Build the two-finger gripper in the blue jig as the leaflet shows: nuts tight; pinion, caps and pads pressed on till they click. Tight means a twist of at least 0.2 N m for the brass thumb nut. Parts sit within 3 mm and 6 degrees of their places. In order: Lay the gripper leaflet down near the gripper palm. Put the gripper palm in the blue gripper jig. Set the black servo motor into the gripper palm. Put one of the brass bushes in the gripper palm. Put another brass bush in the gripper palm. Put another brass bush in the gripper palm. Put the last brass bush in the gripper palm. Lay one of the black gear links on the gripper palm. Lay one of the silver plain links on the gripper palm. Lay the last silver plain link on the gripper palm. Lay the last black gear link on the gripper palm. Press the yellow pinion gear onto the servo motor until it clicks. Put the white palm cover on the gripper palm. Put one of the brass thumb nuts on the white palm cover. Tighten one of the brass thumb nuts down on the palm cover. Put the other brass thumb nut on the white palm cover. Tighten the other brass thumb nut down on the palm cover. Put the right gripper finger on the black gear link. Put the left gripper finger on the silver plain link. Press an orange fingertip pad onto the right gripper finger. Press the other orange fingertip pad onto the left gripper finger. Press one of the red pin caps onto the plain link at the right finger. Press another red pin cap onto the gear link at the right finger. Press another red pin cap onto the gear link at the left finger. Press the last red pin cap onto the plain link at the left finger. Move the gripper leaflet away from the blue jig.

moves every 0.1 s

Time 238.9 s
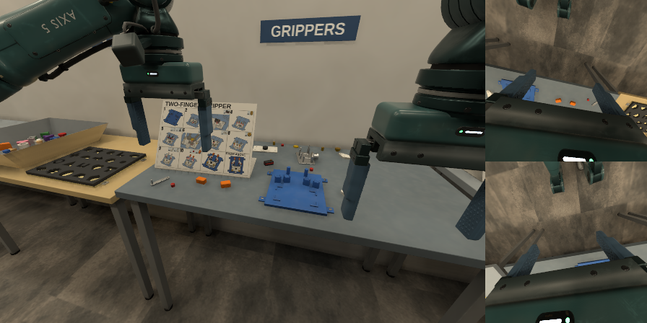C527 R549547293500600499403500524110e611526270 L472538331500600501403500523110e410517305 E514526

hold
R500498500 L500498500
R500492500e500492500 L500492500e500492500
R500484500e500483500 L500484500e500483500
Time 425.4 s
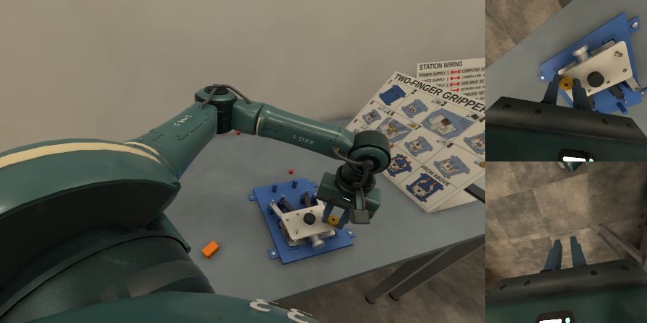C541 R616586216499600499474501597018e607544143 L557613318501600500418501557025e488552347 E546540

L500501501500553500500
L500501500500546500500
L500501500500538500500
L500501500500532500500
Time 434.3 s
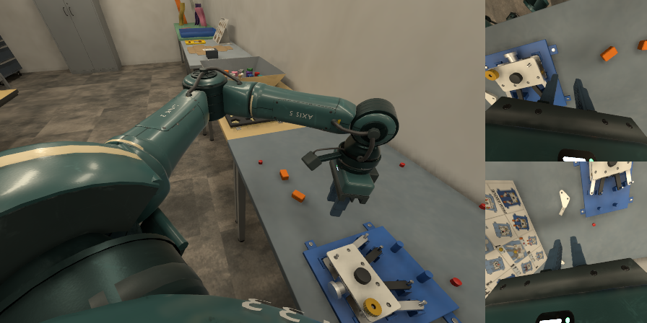C541 R607556256499600499469501595018e622525187 L552599321501600500514500599031e480544346 E543540

E407500
E379500
E361500
E356500
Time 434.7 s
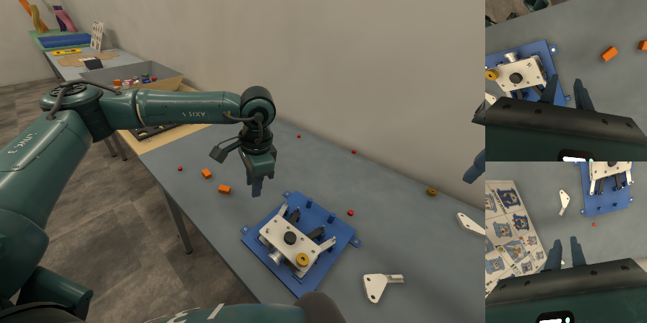C541 R580556303500600499427501568018e627525251 L500599333501600500464500593031e426544321 E514540

E363500
E384500
E414500
E449500
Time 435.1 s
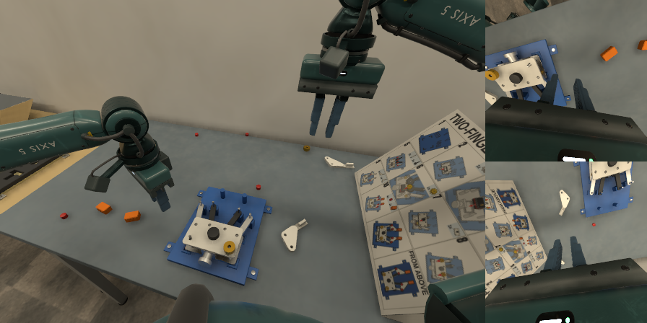C541 R536556331501600499403501526018e602525306 L451599320501600501425500566031e391544275 E486540

hold
hold
hold
hold
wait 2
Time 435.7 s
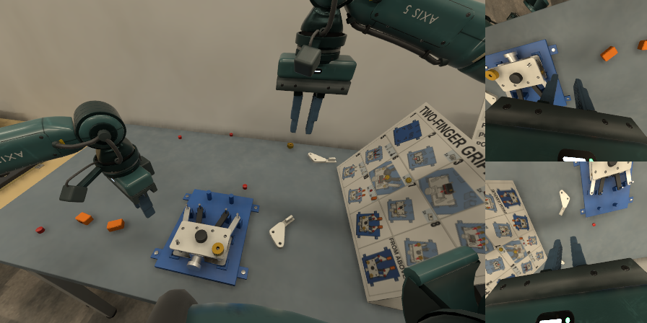C541 R531556333501600499402501521018e598525311 L446599318501600501421500562031e389544269 E483540

R502505508501500500500 L492498497500494500500
R505510519503500499522 L483496494500488500500
R508518532506500499500 L471493491500479500500
R510524543508500499500 L461491487500471500500
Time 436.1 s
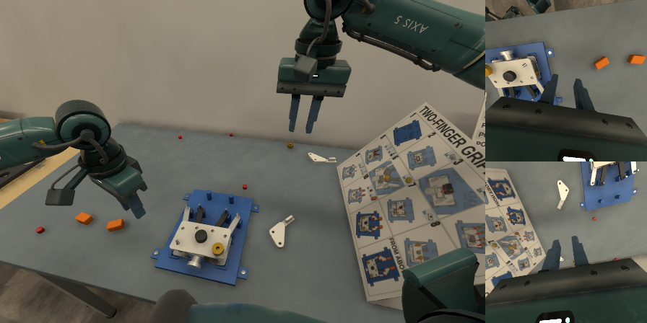C541 R533561340501600503402501521027e598527312 L439598315500600501412500547031e384543264 E483540

R512527549509500498500 L455490485500467500500
R513528552510499498500 L452489484499465500500
R513529553510499498500 L452489483499464500500
R514529553510500498500e497510504 L452489484499465500500
